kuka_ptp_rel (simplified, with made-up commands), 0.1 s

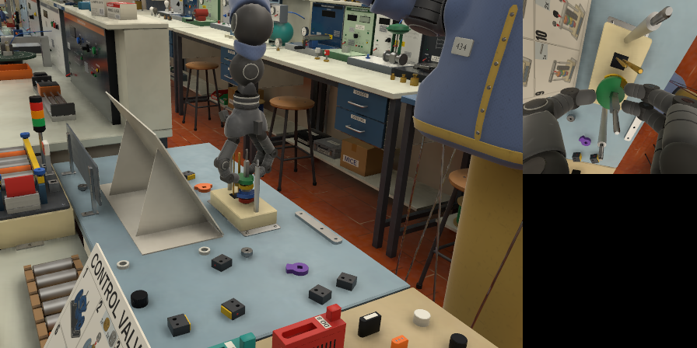R joints 113 36 -127 117 -62 6 -27, 672 -199 107, 0 0 -100, -97 -24 0, 40, tips 0 -33 159, 15 30 160, -15 30 160. Torso joints 693. Base. Camera 1208 800 567, -47 -80 -37, -87 49 3

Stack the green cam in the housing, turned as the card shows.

GRIP(48.9)
